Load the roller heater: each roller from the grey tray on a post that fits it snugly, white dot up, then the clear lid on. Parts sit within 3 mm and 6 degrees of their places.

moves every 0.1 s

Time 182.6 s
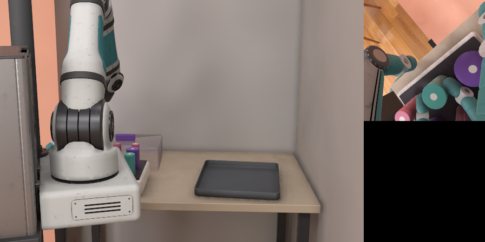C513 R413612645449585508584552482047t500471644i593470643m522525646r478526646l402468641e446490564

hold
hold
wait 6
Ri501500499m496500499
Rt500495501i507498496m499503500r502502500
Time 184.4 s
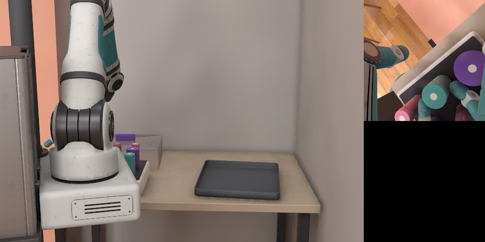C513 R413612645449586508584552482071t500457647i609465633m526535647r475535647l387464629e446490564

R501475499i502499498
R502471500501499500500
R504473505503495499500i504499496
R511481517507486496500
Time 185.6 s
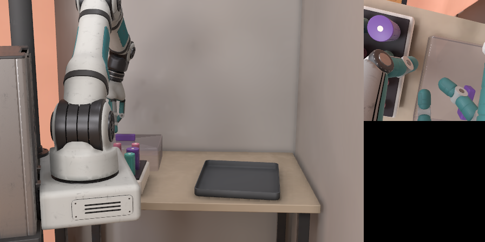C513 R435601679473596500564518575036t500474647i609465633m516522647r484521647l387463629e449503583

R524509540507467487500t500502500i504499496m499498500r501498500
R524511540506467486500t500503499i504499497m498498499r502498499
R522513538505469487500t500501500i504499496m500499500r500499500l500500499
R518515530503476489500m500499500r500499500
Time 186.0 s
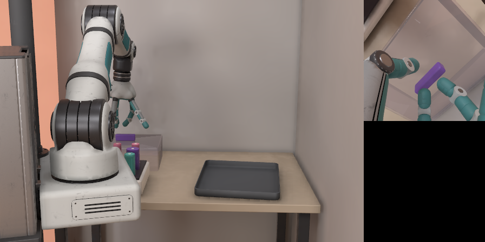C513 R445605695490600499527504596033t500476646i610464632m515520646r485520646l388463630e448520597

R512514519501484492500t500502499i501500499m499498499r501498499l500501500
R505508509501492496500t500501500i501499499m499499500r501499500l498500498
Rt500502499r501499499l497499497
Rt500504499i495501504m498497499r502497499l499500499
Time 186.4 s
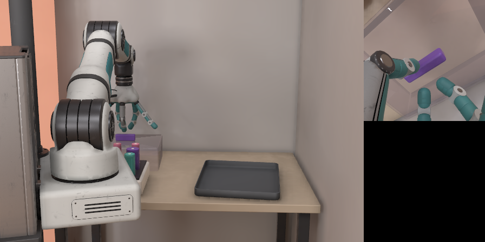C513 R450610702500600500506500600031t500477646i613463629m514519646r486519646l391465633e448527602

Rt500499501i500501500m500500501r500500501l496499496
Rt500501500i500501500m499499499r501499500l497499497
Rt500497501i503499498m501501501r499502501l498499498
R500503498l498499498
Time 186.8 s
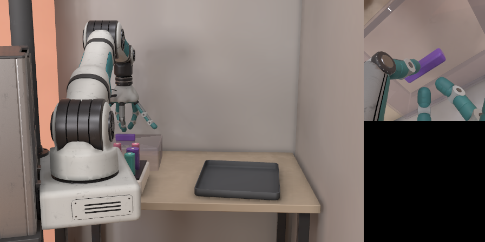C513 R450610702500600500507500600029t500478646i612464630m514518646r486518646l392465633e448527602

R501508499
R501512499
R500513499l496499496
R500511499500499500500
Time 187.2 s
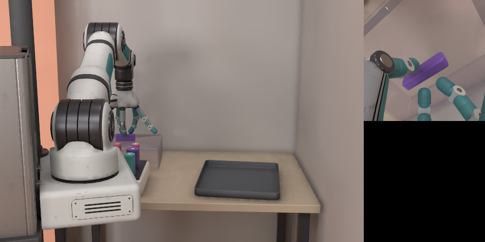C513 R450614702500600500507500600032t500476646i613463629m514519647r486519646l392465634e448529603

R500508499l495498495
R500504499501500500500
hold
Rl498499498
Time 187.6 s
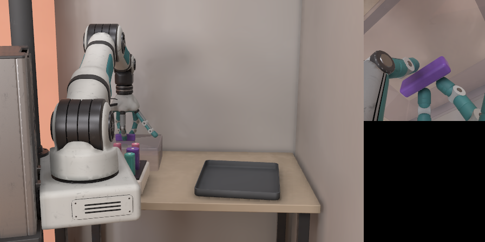C513 R450618703500600500506500600032t500476646i613463629m514519647r486519646l391464632e448529603

Rm499499500l497499497
Rt500504500m497497500r502497500
Rm497496500r503496500
Rt500504500m497496500
Rt500504500m497495500r503496500
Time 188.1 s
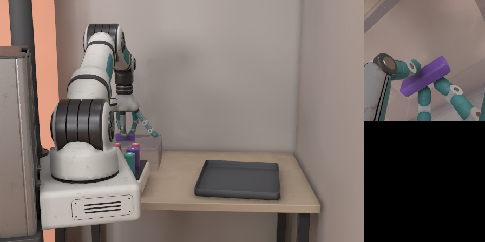C513 R450618702500600500506500600024t500480646i613463629m512516647r488516647l391464633e448529603

Rt500504500m497495500r503496500
Rt500504500m496495500r503496500
Rt500504500m497497499r503496500
Rt500501500r501499500
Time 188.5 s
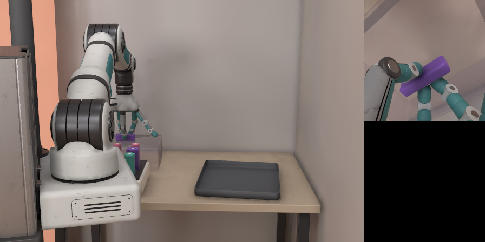C513 R450618703500600500506500600016t500484647i613463629m509513648r491513647l391464633e448529603

Rt500508495i498501502m494492494r505493495l498499498
Rt500516490i495502505m491486490r509487490l501500501
Rt500520487i494502505m489483488r511484488l504501503
Ri494502505r509486489l506502505
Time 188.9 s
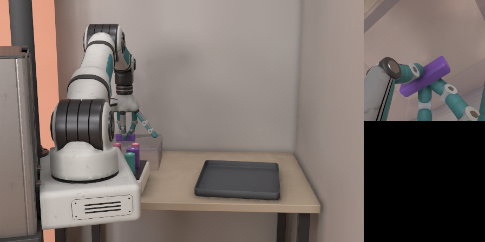C513 R450618702500600500506500600012t500485646i609465633m507511646r492512646l393465634e448529603

Ri494502505r509486490l506502505
Ri494502505m491484489l506502505
Ri494502505l504502503
hold
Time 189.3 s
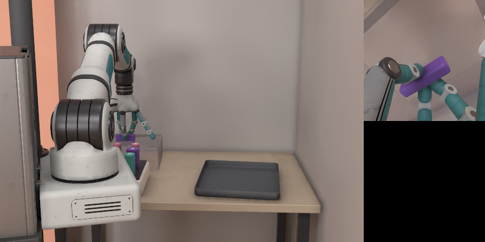C513 R450618702500600500506500600012t500485646i601467639m507511646r493511645l400467640e448529603

hold
Rm492484489r508486490l502500501
hold
R499498498
Rt500520487l502501501
hold
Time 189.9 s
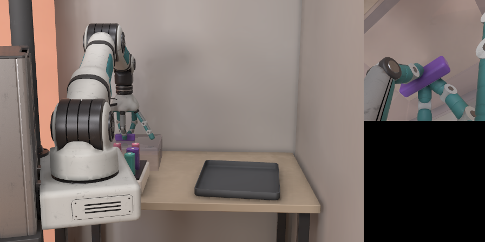C513 R450618702500600500506500600012t500485646i600468640m507511646r492511645l402468641e448529603

Rr507485490l503501502
Rm493483489l503501502
R500494498
R500484499
R499472500502500500500
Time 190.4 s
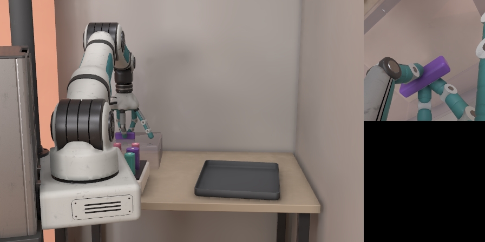C513 R450615702500600500506500600012t500485646i600468640m507511646r492511645l406469644e448528602

R497462503506500500500
R494456504508501500500
R492454500508501500500
R490456491506501500500
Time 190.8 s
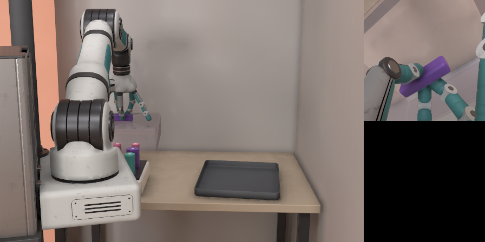C513 R448598704500599510507490599012t500485646i600468640m507511646r492511645l406469644e447518596

R490462478504500500500
R491470466501500500500
R493477458
R494482455498500501500m494483490r506485491l499500499
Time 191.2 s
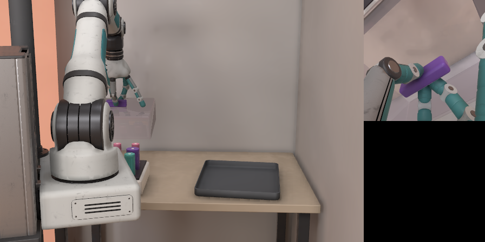C513 R444585691500599514507486599012t500485646i600468640m507511646r492511645l406469644e446502582

R495485454497500501500
R496488454496500500500l500500499
R497491453l502501501
R497493453497500500500l503501502
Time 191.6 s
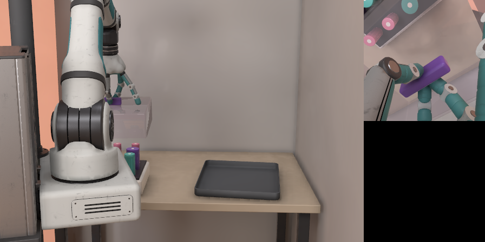C513 R442580671500599510507490599012t500485646i600468640m508511646r492511646l407470643e445491566

R497495453497500500500l504501502
R498498453497500500500
R499501455496500500500r505485491l501500500
R499506460495500500500l501500500
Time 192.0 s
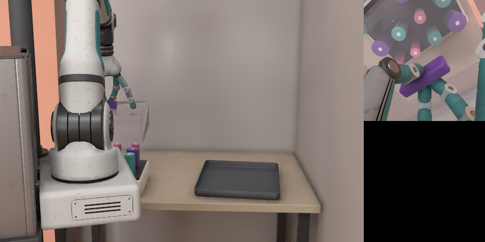C513 R441579651500600506507494600012t500485646i600468640m508511646r492511646l410471645e445484550

R499512472495500500500
R499513483496500500500
R500508492497500500500m495482490
hold
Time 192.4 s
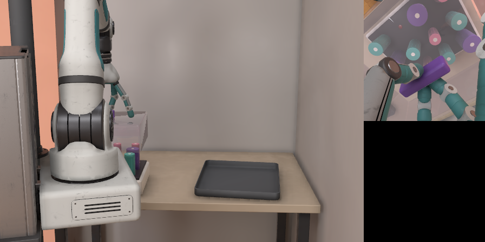C513 R440584642500600501507499600012t500485646i600468640m508511646r492511646l411471645e445483547

hold
hold
hold
hold
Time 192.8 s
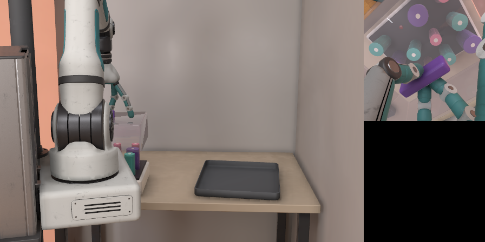C513 R440584642500600500507500600012t500485646i600468640m508510647r492511646l411471645e445483548

R500500500
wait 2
R501498499
Rt500521486m495482489r504484491
R501501499
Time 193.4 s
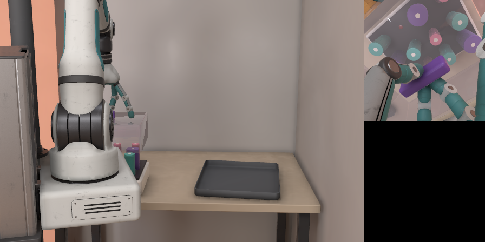C513 R440585643500600500507500600012t500485646i600468640m508510647r492511646l411471645e445483548

R501510499
R501519499501501501500
R501522499
R501522499
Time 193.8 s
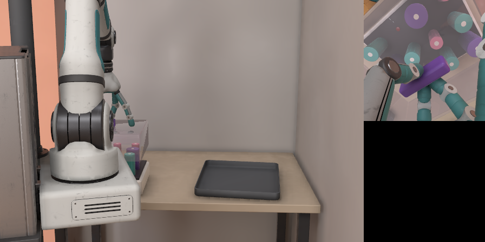C513 R440591643499600501508500600012t500485646i600468640m508510646r492511646l411471645e445484551

R501522499500500501500
R500520499
R500515499
R500510499
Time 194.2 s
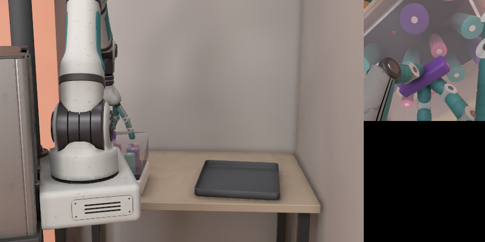C513 R440601643498600500508500600012t500485646i600468640m508510646r492511646l411471645e445486555

R501506499m496482489r504485491
R501505499
R500505499
R500505499
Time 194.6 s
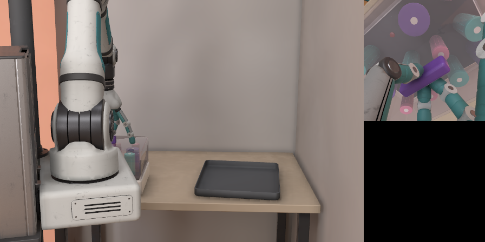C513 R441605643498600500508500600012t500485646i600468640m508510646r492511646l411471645e445486557

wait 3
R500500499t500514492m496489494r503491495
Rt500503498m499497499r500498499
Rt500499500m501500500r500501500
Rm501500500r499500500
Rt500499500m501500500r499500500
Rm501501500r499501500
Rt500497499m503503499r497503499
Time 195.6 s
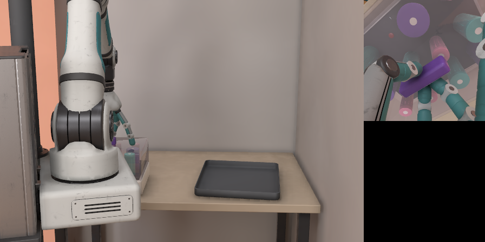C513 R440605643498600501508500600016t500482646i600468640m508512647r491513646l411471645e445486557

Rt500493500i505498496m507508499r494507500l490497495
Rt500493500i509497493m507508499l484495491
Rt500496501i507498494m504505501l482494488
R500497499i505499496m502503501r498503501l488496491
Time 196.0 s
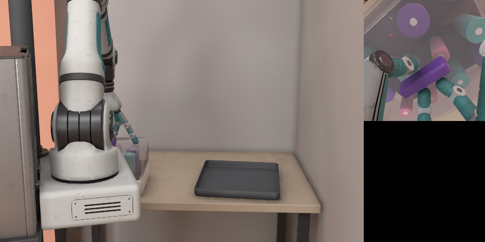C513 R440606643498600501508500600032t500475646i605466636m515519646r486519646l397466638e445486557

R500493499t500496501i505498495m502504501r497504501l491497492
R501487499t500493500i506498494m504506500r496506501l494498495
R501479499t500490500m506508500r494509500
R500472497t500492500m505507500
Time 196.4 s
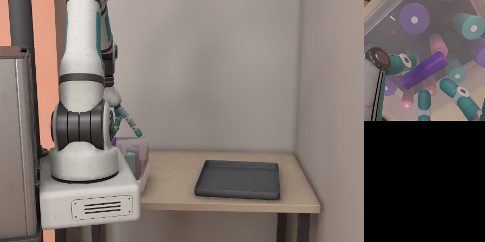C513 R441600643498600501508500600045t500469647i611464631m518525646r482524647l388463630e445485554

R500465494l499500499
R501464491
R501469488
R501477488
